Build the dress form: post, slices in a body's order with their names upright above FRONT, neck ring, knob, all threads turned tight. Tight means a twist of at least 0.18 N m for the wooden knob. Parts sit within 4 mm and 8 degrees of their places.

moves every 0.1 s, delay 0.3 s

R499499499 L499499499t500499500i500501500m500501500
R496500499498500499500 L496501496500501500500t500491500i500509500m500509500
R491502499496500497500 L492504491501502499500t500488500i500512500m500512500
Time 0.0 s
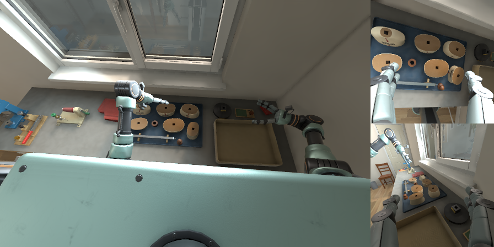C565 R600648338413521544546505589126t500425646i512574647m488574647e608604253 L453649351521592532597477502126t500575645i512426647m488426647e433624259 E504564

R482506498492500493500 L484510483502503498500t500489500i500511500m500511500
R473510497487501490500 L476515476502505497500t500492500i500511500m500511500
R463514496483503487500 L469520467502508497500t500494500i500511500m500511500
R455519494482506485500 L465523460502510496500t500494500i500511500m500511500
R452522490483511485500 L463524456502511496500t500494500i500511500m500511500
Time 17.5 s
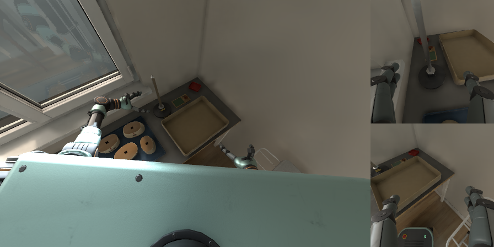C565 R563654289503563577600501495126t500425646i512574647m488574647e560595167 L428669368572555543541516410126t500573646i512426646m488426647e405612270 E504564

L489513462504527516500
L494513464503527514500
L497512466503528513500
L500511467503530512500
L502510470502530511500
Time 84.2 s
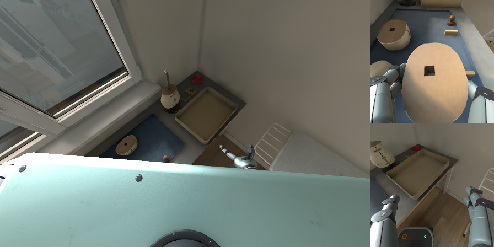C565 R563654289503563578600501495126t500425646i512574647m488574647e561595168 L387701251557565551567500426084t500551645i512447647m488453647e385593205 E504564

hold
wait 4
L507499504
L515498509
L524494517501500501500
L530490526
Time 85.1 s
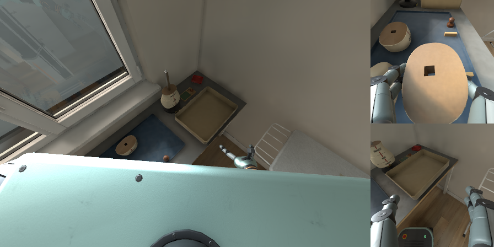C565 R563654289503563577600501495126t500425646i512574647m488574647e561595168 L388700251557564551567500426084t500551645i512447647m488453647e384591204 E504564

L535485535501500501500
L536481542501500501500
L533476545501500501500
L529472546501500501500
L526469548502501501500
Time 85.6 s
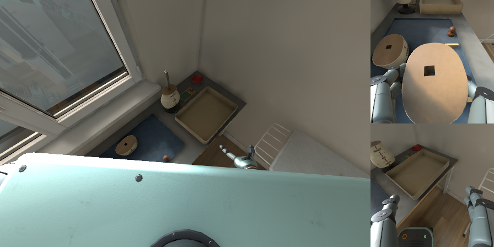C565 R563654289503563578600501495126t500425646i512574647m488574647e560595168 L402696264556564552567502426084t500551645i512447647m488453647e382587202 E504564

L523468549
L521467550501500501500
L519467549501500501500
L517467548
L516468546501500500500
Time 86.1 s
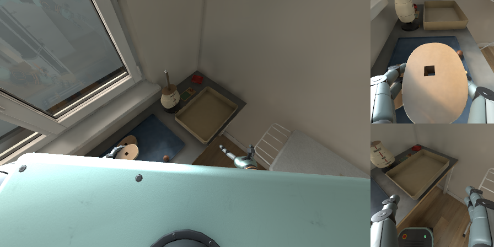C565 R563654289503563577600501495126t500425646i512574647m488574647e560595168 L416680289555564553566505425084t500551645i512447647m488453647e375581208 E504564

L516468545501500501500
L515468544
L515467546501500500500
L515467547501500500500
L515466549501499501500
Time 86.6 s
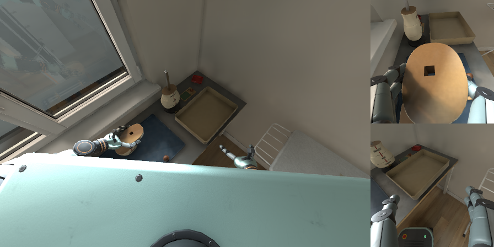C565 R563654289503563577600501495126t500425646i512574647m488574647e560595167 L425663314554565554565507425084t500551645i512447647m488453647e369579222 E504564

L515464550501499501500
L516466548501500501500
L516466549
L517465550502500501500
L519465550
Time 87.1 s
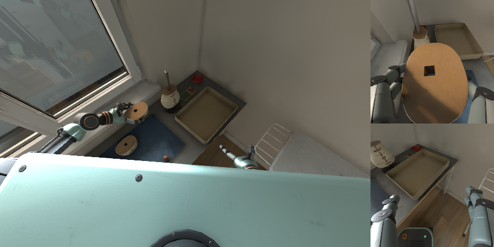C565 R563654289503563577600501495126t500425646i512574647m488574647e560595167 L433646339554564555565509425084t500551645i512447647m488453647e373591233 E504564

L520468549501500501500
L522468550501500501500
L524471548502500501500
L527472548502500501500
L531477546502500502500
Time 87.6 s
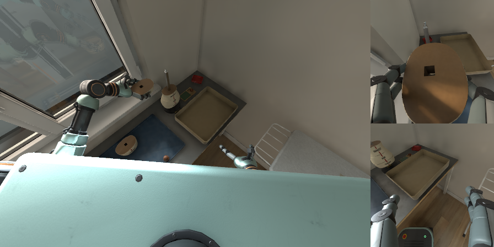C565 R563654289503563577600501495126t500425646i512574647m488574647e560595167 L442628366553564555565511425084t500551645i512447647m488453647e394611256 E504564

L536482543502501502500
L538490535
L537496528502500501500
L530500519
L520501510502500501500
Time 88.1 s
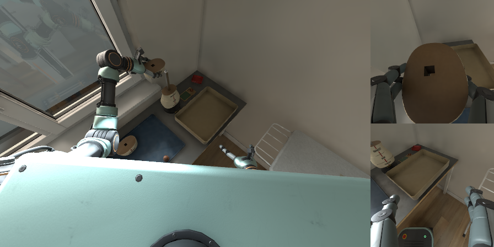C565 R563654289503563577600501495126t500425646i512574647m488574647e560595167 L458617391552564556564515424084t500551645i512447647m488453647e421612283 E504564

L510500504
L504501501
hold
L500499499
hold
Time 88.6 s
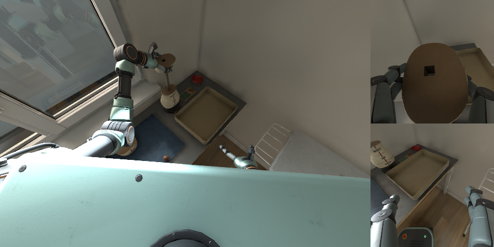C565 R563654289503563577600501495126t500425646i512574647m488574647e560595167 L470618398551563558563517424084t500551645i512447647m488453647e435609290 E504564

hold
hold
hold
L499498498
L499498497
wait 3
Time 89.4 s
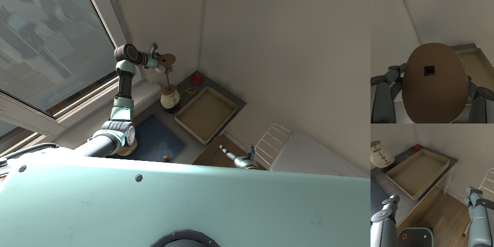C565 R563654289503563577600501495126t500425646i512574647m488574647e560595167 L470618399552563558563517425084t500551645i512447647m488453647e436609290 E504564

L500501499
L499503498
L499506498499499501500
L500508498
L501510499
L500510499
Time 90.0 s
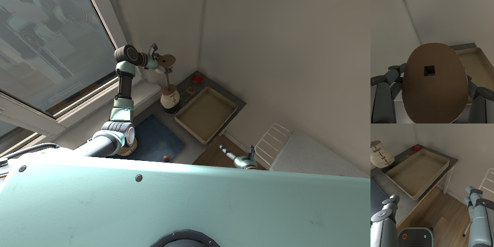C565 R563654289503563577600501495126t500425646i512574647m488574647e560595167 L470619398551563558563517425084t500551645i512447647m488453647e435609290 E504564

L499509499
L499509498
L500509498
L500508498
L500507499
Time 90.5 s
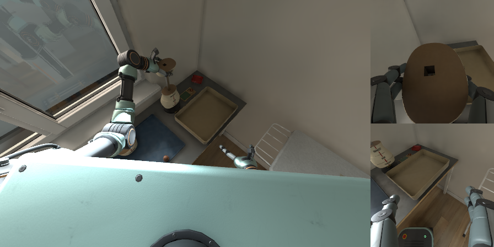C565 R563654289503563577600501495126t500425646i512574647m488574647e560595167 L470625398550564558564517425084t500551645i512447647m488453647e436610289 E504564

L500506499
L500505499
L500502499
hold
hold
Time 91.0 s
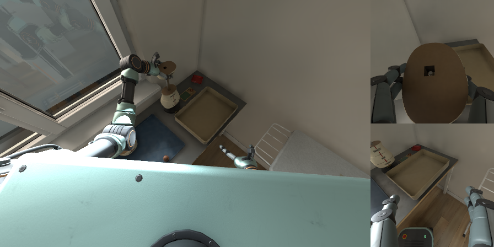C565 R563654289503563577600501495126t500425646i512574647m488574647e560595167 L470630398550564558564517425084t500551645i512447647m488453647e436611287 E504564

L500504499
L500510499
L500520498
L499527498
L499535498
L500540499
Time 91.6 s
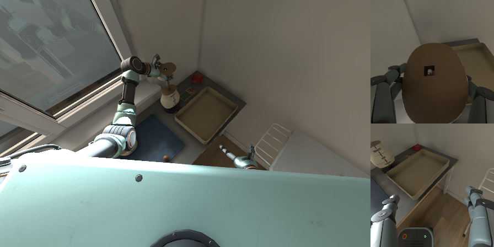C565 R563654289503563577600501495126t500425646i512574647m488574647e560595167 L470633398550564558564517425084t500551645i512447647m488453647e436612287 E504564

L500542499
L500539499
L500534498
L500526499
L500519499
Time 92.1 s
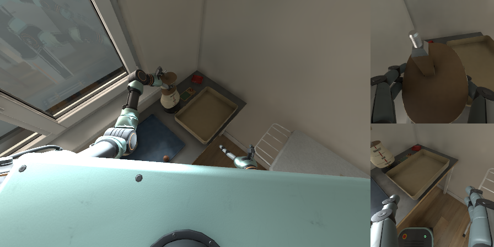C565 R563654289503563577600501495126t500425646i512574647m488574647e560595167 L470652398551564558564517425084t500551645i512447647m488453647e437613285 E504564

L500512499
L500507498
hold
L500501498
hold
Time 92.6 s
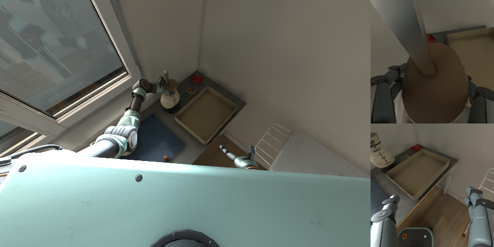C565 R563654289503563577600501495126t500425646i512574647m488574647e560595167 L470666398551564558564517425084t500551645i512447647m488453647e437612286 E504564

hold
Lt500485500i500516500m500515499
Lt500501500i500500501m500500501
Lt500501500i500499500m500499500
Lt500502500i500498500m500498500
Lt500503500i500497500m500497500
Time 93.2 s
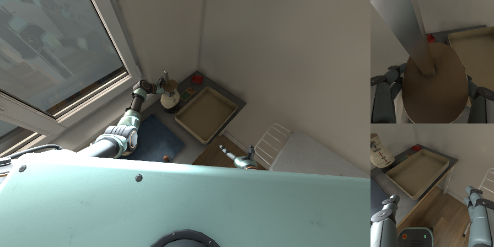C565 R563654289503563577600501495126t500425646i512574647m488574647e560595167 L470666398550564558564518425085t500551645i512446647m488452647e438612287 E504564

Lt500508500i500492500m500490500
L498495496t500515501i500486500m500482500
L495492493t500514501i500487500m500483500
L489487488t500508500i500493499m500489499
L485483484t500505499
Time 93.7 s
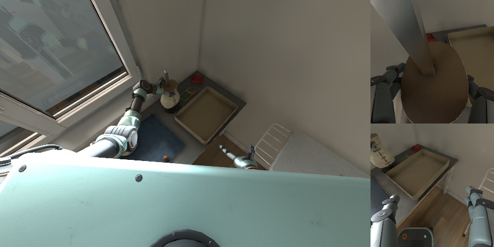C565 R563654289503563577600501495126t500425646i512574647m488574647e560595167 L470667398550564558564517425099t500558645i512439647m488444647e438612287 E504564

L479485476500499499500
L475490470t500502500
L470500463499499499500
L467508459498499499500
L465514457498498498500
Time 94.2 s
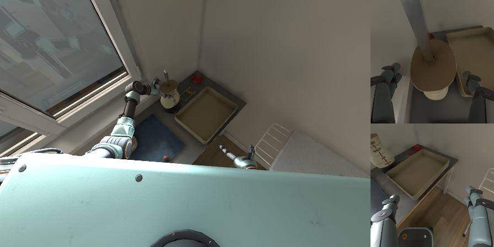C565 R563654289503563577600501495126t500425646i512574647m488574647e560595167 L462660389550564558565517426124t500571645i512430646m488430647e432617278 E504564

L464518455499497498500
L463520454499497498500
L463519455498498498500
L463519455498498498500
L464520455499498498500
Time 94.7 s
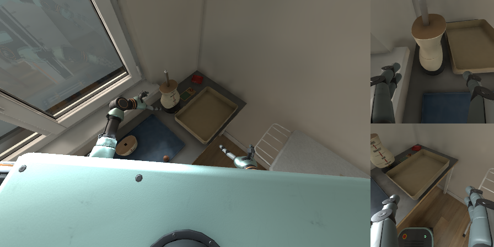C565 R563654289503563577600501495126t500425646i512574647m488574647e560595167 L444667367549565558568513428125t500572646i512429646m488430647e415621257 E504564

L463520454499498498500
L464519455498498498500
L463520454498497498500
L464520455498497498500
L465519456498498498500
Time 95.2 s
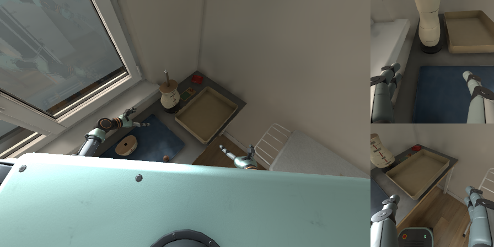C565 R563654289503563577600501495126t500425646i512574647m488574647e560595167 L424677344550565558571509430125t500572646i512429646m488430647e396614237 E504564

L464519455499498498500
L464519456499497498500
L466519457498497498500
L468517460498498498500
L474513467499498498500
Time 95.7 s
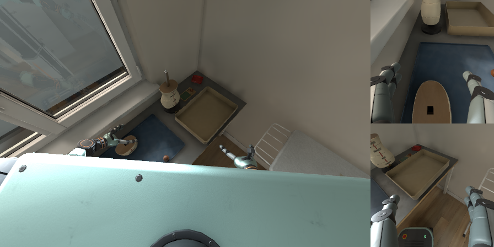C565 R563654289503563577600501495126t500425646i512574647m488574647e561595167 L405688320549565558574504433125t500572646i512429646m488430647e384602225 E504564

L482510477
L490506487
L496502494
L499500497
L500500499
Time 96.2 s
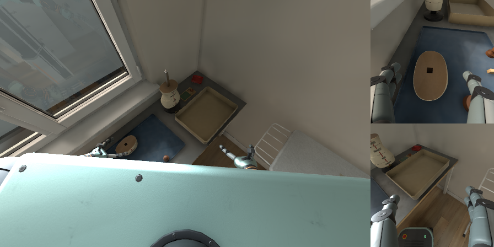C565 R563654289503563577600501495126t500425646i512574647m488574647e561595168 L390696303549564559577500436125t500572646i512429646m488430647e382598221 E504564

hold
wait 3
L502499501
L502499502
hold
hold
